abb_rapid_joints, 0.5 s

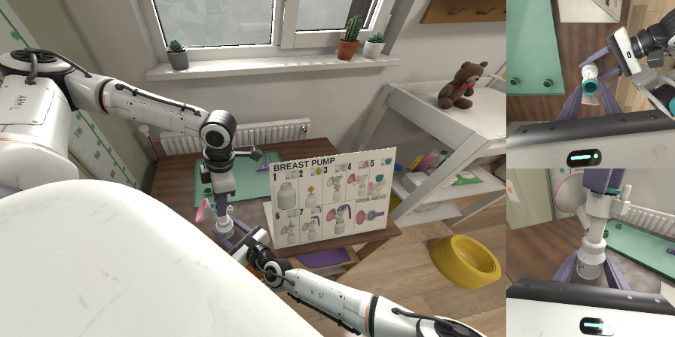R joints 51 -9 -119 68 -67 -15 -50, 304 316 31, 13 92 -36, 99 -13 0, 59. L joints 107 71 -122 131 88 -81 26, 302 307 172, -11 7 -99, -54 -84 0, 41. Torso joints 370. Base. Head 38 46. Camera 133 50 630, 55 43 -72, 62 -79 0
T_ROB_R: MoveAbsJ [50.9,-8.7,-118.8,67.7,-67.2,-15.2,-49.8], vmax, fine, tool0;
T_ROB_R: g_MoveTo 58.8;
T_ROB_L: MoveAbsJ [107.3,70.6,-121.8,130.9,87.6,-81.4,25.8], vmax, fine, tool0;
T_ROB_L: g_MoveTo 41.1;
Set_torso [370.1];
Set_base [0.0,0.0,0.0];
Set_head [38.1,45.9];

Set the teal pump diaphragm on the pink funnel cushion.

T_ROB_R: MoveAbsJ [50.7,-8.7,-118.7,67.4,-67.7,-15.1,-49.5], vmax, fine, tool0;
T_ROB_R: g_MoveTo 48.8;
T_ROB_L: MoveAbsJ [107.1,70.6,-121.8,130.8,87.3,-81.3,25.7], vmax, fine, tool0;
T_ROB_L: g_MoveTo 54.1;
